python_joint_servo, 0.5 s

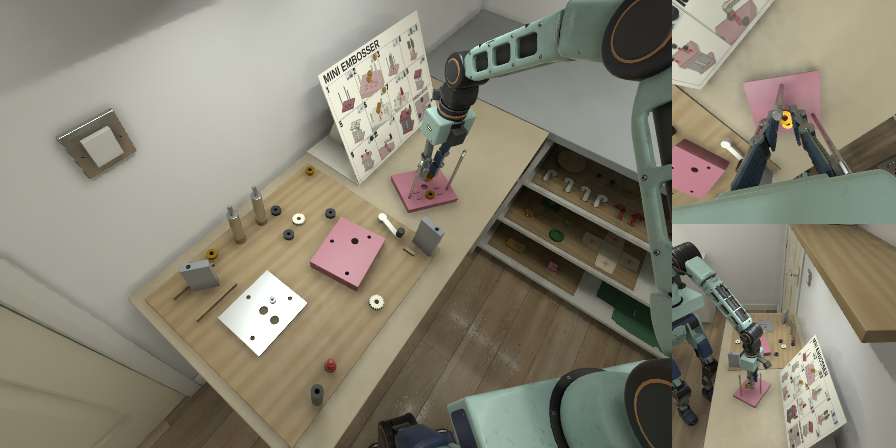R joints 9 57 12 77 -13 47 -7, 627 -18 79, 0 0 -100, 23 -97 0, 22. Torso joints 431. Base. Camera 68 356 743, 54 -14 -83, -18 -98 4
arm.servo_j([0.155, 1.000, 0.202, 1.339, -0.229, 0.826, -0.120])
arm.gripper.move(0.022)
torso.move(0.431)
base.move(0.000, 0.000, 0.000)

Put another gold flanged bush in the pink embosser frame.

arm.servo_j([0.151, 1.034, 0.195, 1.336, -0.234, 0.790, -0.118])
arm.gripper.move(0.000)
